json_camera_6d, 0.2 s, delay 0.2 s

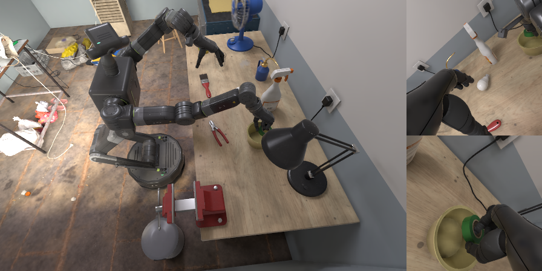R 276 -31 875, -3 73 69, 100 8 -3, 3, tips 16 34 124, 16 57 125, 6 46 62, -10 43 56, -22 42 50. L 30 -341 877, 4 54 84, -99 10 -2, 96, tips 15 12 123, 21 -106 124, 4 -106 125, -13 -107 122, -28 -104 102. Camera 1733, -4 -54 -84
{"right": {"position": [0.276, -0.031, 0.875], "rotation": [0.076, -0.685, 0.725, 0.997, 0.075, -0.034], "gripper": 0.003, "thumb": [0.016, 0.034, 0.124], "index": [0.016, 0.057, 0.125], "middle": [0.006, 0.046, 0.062], "ring": [-0.010, 0.043, 0.056], "little": [-0.022, 0.042, 0.050]}, "left": {"position": [0.030, -0.341, 0.877], "rotation": [0.101, 0.833, -0.544, -0.994, 0.104, -0.024], "gripper": 0.096, "thumb": [0.015, 0.012, 0.123], "index": [0.021, -0.106, 0.124], "middle": [0.004, -0.106, 0.125], "ring": [-0.013, -0.107, 0.122], "little": [-0.028, -0.104, 0.102]}}

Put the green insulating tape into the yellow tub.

{"right": {"position": [0.279, -0.001, 0.921], "rotation": [0.076, -0.684, 0.725, 0.997, 0.076, -0.033], "gripper": 0.000, "thumb": [0.017, 0.044, 0.121], "index": [0.017, 0.048, 0.121], "middle": [0.006, 0.046, 0.062], "ring": [-0.010, 0.043, 0.056], "little": [-0.022, 0.042, 0.050]}, "left": {"position": [0.030, -0.341, 0.877], "rotation": [0.100, 0.833, -0.544, -0.994, 0.104, -0.024], "gripper": 0.096, "thumb": [0.015, 0.012, 0.123], "index": [0.021, -0.106, 0.124], "middle": [0.004, -0.106, 0.125], "ring": [-0.013, -0.107, 0.122], "little": [-0.028, -0.104, 0.102]}}
